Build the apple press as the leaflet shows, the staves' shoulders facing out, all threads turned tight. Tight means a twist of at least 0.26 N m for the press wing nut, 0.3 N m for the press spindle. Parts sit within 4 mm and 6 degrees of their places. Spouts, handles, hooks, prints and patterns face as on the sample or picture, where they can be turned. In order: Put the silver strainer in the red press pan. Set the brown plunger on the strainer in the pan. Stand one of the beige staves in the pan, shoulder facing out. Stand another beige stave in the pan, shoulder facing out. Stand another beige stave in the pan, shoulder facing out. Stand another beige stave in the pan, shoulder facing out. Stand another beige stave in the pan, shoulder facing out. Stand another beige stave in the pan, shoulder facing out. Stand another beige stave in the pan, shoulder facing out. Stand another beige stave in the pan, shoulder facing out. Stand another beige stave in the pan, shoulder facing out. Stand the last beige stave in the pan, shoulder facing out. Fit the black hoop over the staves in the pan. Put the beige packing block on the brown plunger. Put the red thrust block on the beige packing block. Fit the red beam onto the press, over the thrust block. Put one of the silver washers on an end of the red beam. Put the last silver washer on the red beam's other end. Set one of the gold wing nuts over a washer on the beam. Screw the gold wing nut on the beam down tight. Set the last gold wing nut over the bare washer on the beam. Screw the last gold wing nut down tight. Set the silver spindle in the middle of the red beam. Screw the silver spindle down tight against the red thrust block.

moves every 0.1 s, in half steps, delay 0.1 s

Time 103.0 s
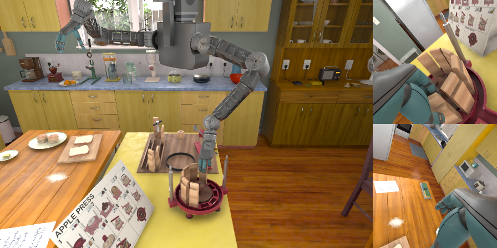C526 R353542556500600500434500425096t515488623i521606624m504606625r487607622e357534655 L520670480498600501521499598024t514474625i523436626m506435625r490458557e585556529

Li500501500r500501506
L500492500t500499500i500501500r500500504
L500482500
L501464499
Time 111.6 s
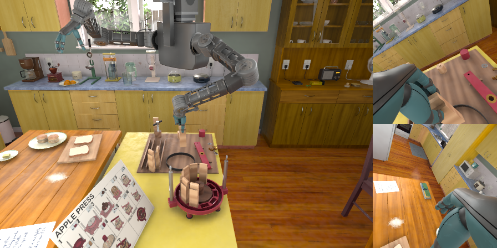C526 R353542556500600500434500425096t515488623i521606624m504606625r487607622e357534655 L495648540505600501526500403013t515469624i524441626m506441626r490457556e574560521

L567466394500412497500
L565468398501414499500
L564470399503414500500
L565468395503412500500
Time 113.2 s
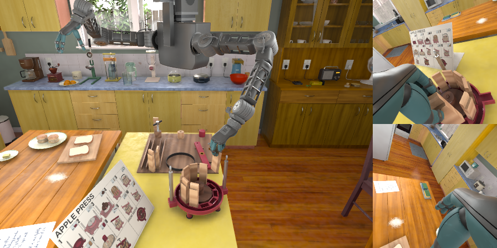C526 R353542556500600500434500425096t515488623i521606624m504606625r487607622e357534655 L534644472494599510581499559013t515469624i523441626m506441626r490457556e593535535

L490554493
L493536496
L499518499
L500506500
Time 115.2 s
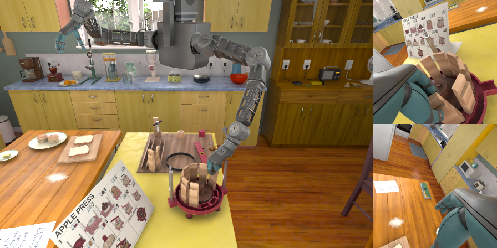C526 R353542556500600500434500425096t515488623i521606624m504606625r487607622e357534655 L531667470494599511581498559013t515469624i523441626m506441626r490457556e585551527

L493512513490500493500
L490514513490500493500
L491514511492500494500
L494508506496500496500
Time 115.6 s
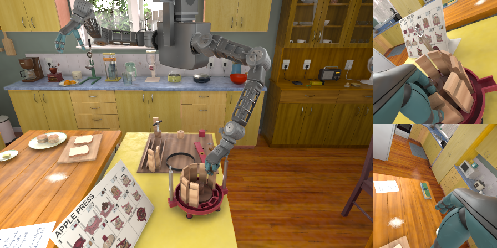C526 R353542556500600500434500425096t515488623i521606624m504606625r487607622e357534655 L530669473499600504581499559013t515469624i523441626m506441626r490457556e585551528

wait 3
Lt501493498i500504499m500503499
Lt500501500i500501500m500501500
Lt500502500i500498500m500498500
Lt500504500i499496500m500496500
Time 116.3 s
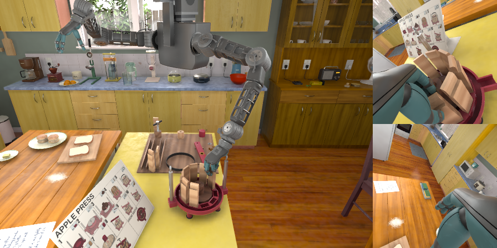C526 R353542556500600500434500425096t515488623i521606624m504606625r487607622e357534655 L529670473500600503581498559014t515470625i523441626m506441626r490457556e585551528

Lt500504500i500495500m500495500
Lt500502500i500494500m500495500r500500501
L500500500t500499500i500496500r500501505
Li500498500r500503506
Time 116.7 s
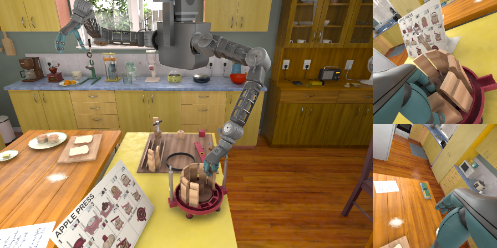C526 R353542556500600500434500425096t515488623i521606624m504606625r487607622e357534655 L529670473500600503580498559024t515474625i523436626m506436626r490457556e585551528

L500496500r500502507
L500488500t500499500r500501505
L497476500i501500500
L493460501499502501500r500500502
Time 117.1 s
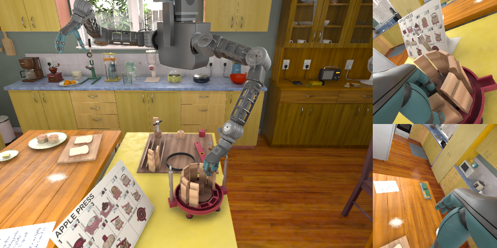C526 R353542556500600500434500425096t515488623i521606624m504606625r487607622e357534655 L529669473500600503581498559024t515473625i523434626m506434626r490460564e585550528

L482456504499504501500t500504500i500496500m500496500
L470462507499506499500
L457470508499508499500
L448474509497508497500
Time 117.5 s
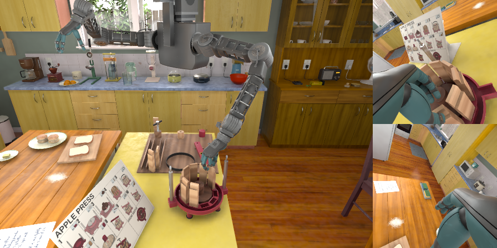C526 R353542556500600500434500425096t515488623i521606624m504606625r487607622e357534655 L526661474500600502582499557029t515475625i523431626m506431626r490460566e588546529

L435480516497512497500
L422482520496514499500
L415488527494516497500
L403492538494518497500
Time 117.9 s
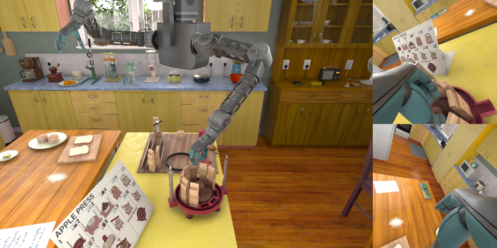C526 R353542556500600500434500425096t515488623i521606624m504606625r487607622e357534655 L512656477502600499587499550031t515476625i523430626m506430626r490460566e586547528

L393498551493522498500
L392506561492524497500
L397512569492524497500
L407514576492524497500
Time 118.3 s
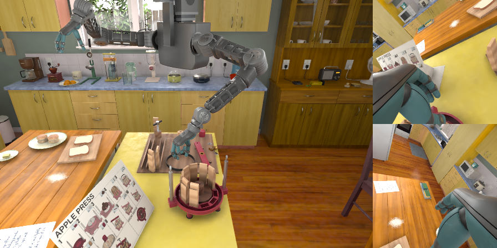C526 R353542556500600500434500425096t515488623i521606624m504606625r487607622e357534655 L491655487504600493593499536031t515476625i523430626m506430626r490460566e580553524

L417516584492524500500e459540484
L421518594492524500500e458540485
L426516599492524500500
L435518605493524498500
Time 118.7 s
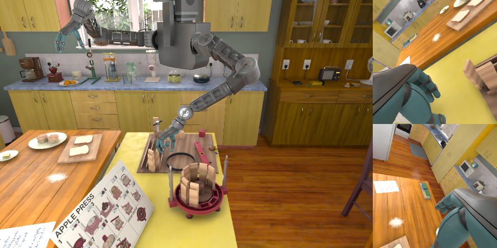C526 R353542556500600500434500425096t515488623i521606624m504606625r487607622e357534655 L472658505503599486598500519031t515476625i523430626m506430626r490460566e571562520

L446522602493522498500
L458526594493518501500
L469528574494514500500
L482524548497510500500
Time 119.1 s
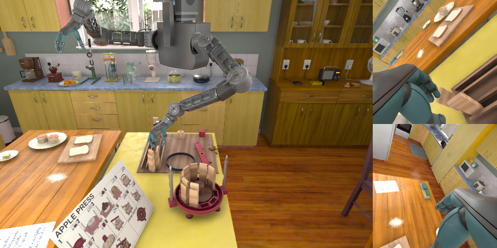C526 R353542556500600500434500425096t515488623i521606624m504606625r487607622e357534655 L460663526500598481600500503031t515476625i523430626m506430626r490460566e563573520

L491518522
hold
L499502501
hold
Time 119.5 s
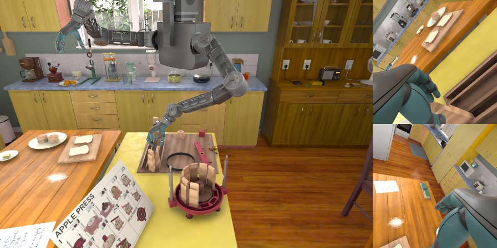C526 R353542556500600500434500425096t515488623i521606624m504606625r487607622e357534655 L457667533500598479600500499031t515476625i523430626m506430626r490460566e560577521

hold
L501510496500502500500
L502524493
L503540492
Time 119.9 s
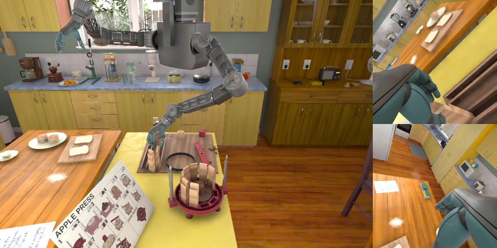C526 R353542556500600500434500425096t515488623i521606624m504606625r487607622e357534655 L457668532499598479600500498031t515476625i523430626m506430626r490460566e560578521

L502546490
L500536492
L500522494
L500510497
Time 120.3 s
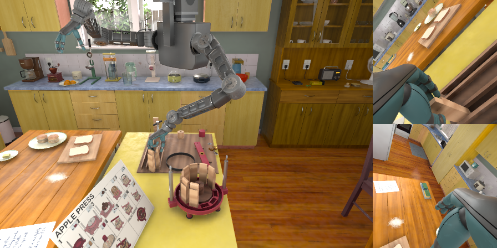C526 R353542556500600500434500425096t515488623i521606624m504606625r487607622e357534655 L457676530499598479600500498031t515476625i523430626m506430626r490460566e558581523

hold
L500500500
hold
Lt500493500i500507500m500506500
hold
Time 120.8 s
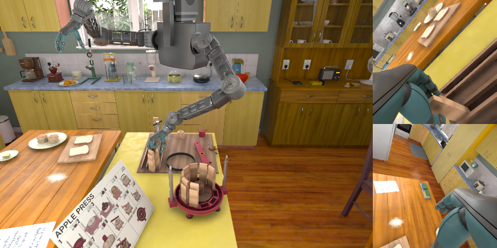C526 R353542556500600500434500425096t515488623i521606624m504606625r487607622e357534655 L457677530499598479600500498031t515476625i523430626m506430626r490460566e558582523

Lt500494500i500507500m500506500
Lt500495500i500507500m500506500
Lt500495500i500507500m500506500
Lt500500499i500503499m500506499
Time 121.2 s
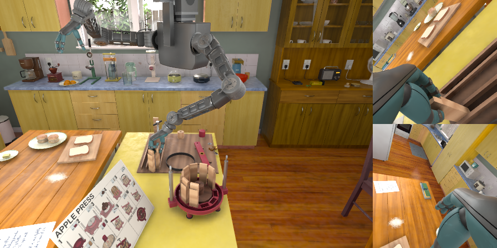C526 R353542556500600500434500425096t515488623i521606624m504606625r487607622e357534655 L457677530499598479600500498015t515469625i524439626m506438626r490460566e558582523

Lt500494498i500504498m500502498
Lt501488497i499505498m500503498r500500498
Lt501482495i499507498m499505498r500500497
Lm499506498r500500497
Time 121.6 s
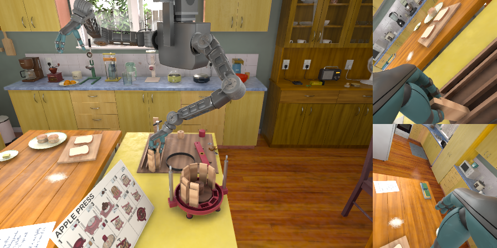C526 R353542556500600500434500425096t515488623i521606624m504606625r487607622e357534655 L457677530499598479600500498014t515469625i524440626m507440625r490460565e558582523

Li499509497m499508497r500500497
L500492500r500500497
L500482500i498509497r500500497
L501464499500498500500e506476489
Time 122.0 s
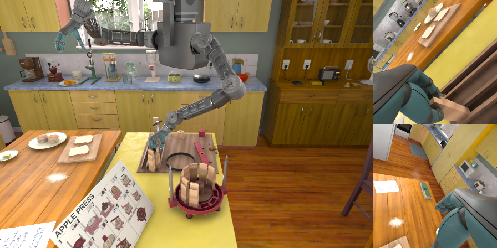C526 R353542556500600500434500425096t515488623i521606624m504606625r487607622e357534655 L457676530499598479600500498013t515468625i524441626m506440626r490460561e558582523

L506448494500494500500t502485495m500507497r500499497
L517436483500482500500
L530434474499466499500
L547436457499444499500r500499498
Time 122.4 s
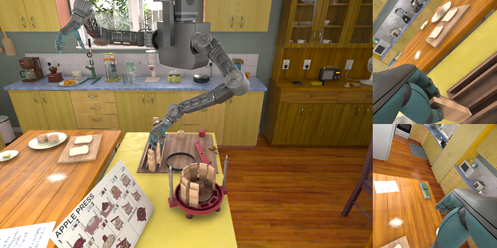C526 R353542556500600500434500425096t515488623i521606624m504606625r487607622e357534655 L460665528501598479600500508013t515468624i524440626m506440626r490459557e561576521

L562442443497428500500
L573448435496418499500
L573452432497414497500
L575452430497412497500e514476497
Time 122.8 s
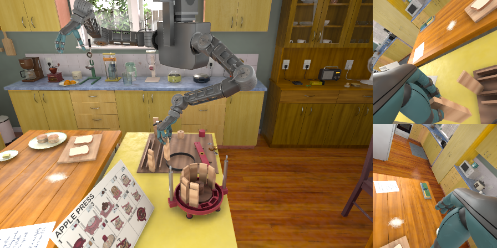C526 R353542556500600500434500425096t515488623i521606624m504606625r487607622e357534655 L474653515513597482581500558013t515468624i524440626m506440626r490458556e571570523

L576452429496412496500e507476493
L576450429497412494500
L576452429499412496500
L577452428499412496500
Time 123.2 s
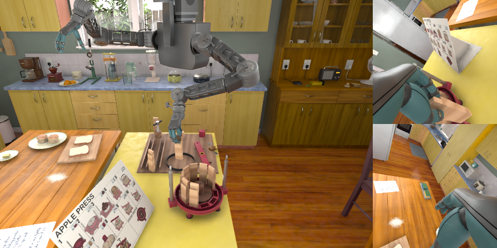C526 R353542556500600500434500425096t515488623i521606624m504606625r487607622e357534655 L491642501524597493529500596013t515468624i524440626m506440626r490458556e573565522

L577454428500412494500
L582456423501408496500
L587462421501404496500
L590474418503402494500
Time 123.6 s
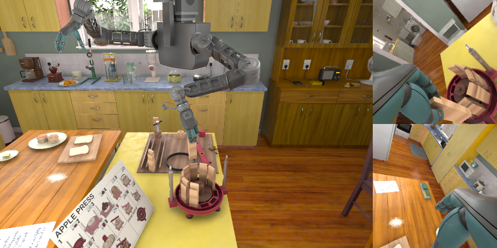C526 R353542556500600500434500425096t515488623i521606624m504606625r487607622e357534655 L508633486525596511463499593013t515468624i524440626m506440626r490458556e574561522

L589486419504400496500
L592494419503400497500e476506487
L592500422503404497500
L579510432503416497500
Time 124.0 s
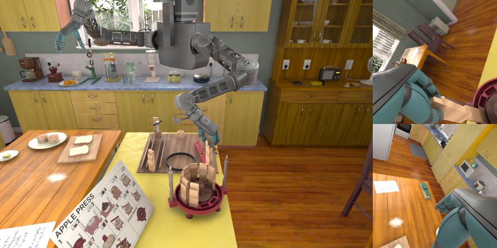C526 R353542556500600500434500425096t515488623i521606624m504606625r487607622e357534655 L528630469513595529410499543013t515468624i524440626m506440626r490458556e571562520

L559524446501432499500
L532544467499458499500
L512560483499480499500
L494570494499492499500
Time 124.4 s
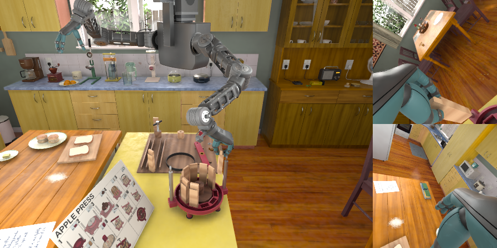C526 R353542556500600500434500425096t515488623i521606624m504606625r487607622e357534655 L537637459500594533400499501013t515468624i524440626m506440626r490458556e562567517

L487574498
L486572500500502500500
L489564500
L490546498
